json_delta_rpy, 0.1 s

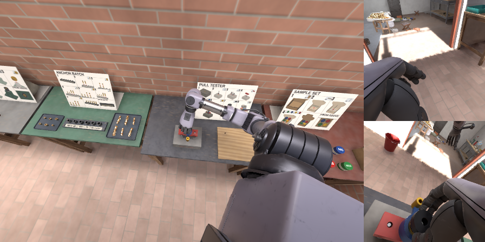R 326 -366 982, -1 -1 -100, -20 98 0, 37, tips 14 22 124, 23 73 125, 5 74 125, -13 67 122, -32 68 110. L 231 327 981, 50 12 -86, 35 -94 7, 96, tips 15 12 123, 26 -105 124, 5 -106 125, -16 -106 122, -40 -102 103. Base. Head -59 63. Camera 192 -54 1748, 23 -39 -89, -86 -51 0

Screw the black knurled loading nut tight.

{"right": {"position": {"x": 0.2, "y": -0.5, "z": -0.3}, "rotation": {"roll": -0.2, "pitch": 0.1, "yaw": -12.7}, "grip": 0.23}}
